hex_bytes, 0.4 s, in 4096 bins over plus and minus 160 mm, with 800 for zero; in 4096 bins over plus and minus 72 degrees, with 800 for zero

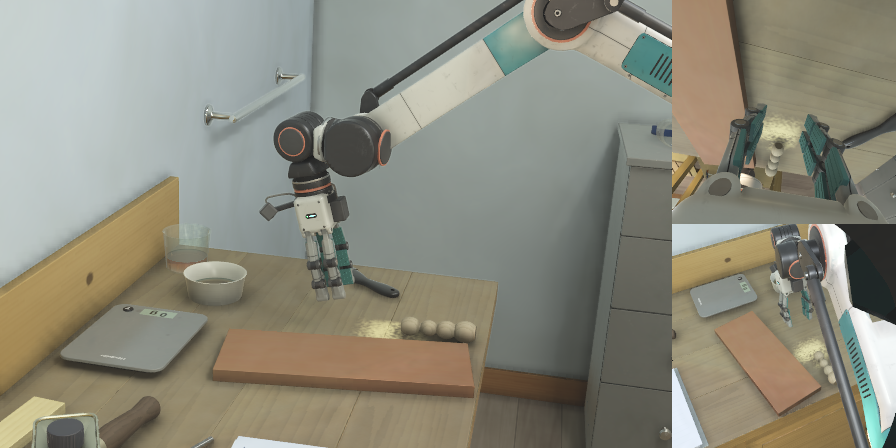R 22 602 1538, 25 97 -6, 23 0 97, 58. Camera 685, 1 31 95, 100 -4 0

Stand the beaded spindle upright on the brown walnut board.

43E85086D8007A87FD84A
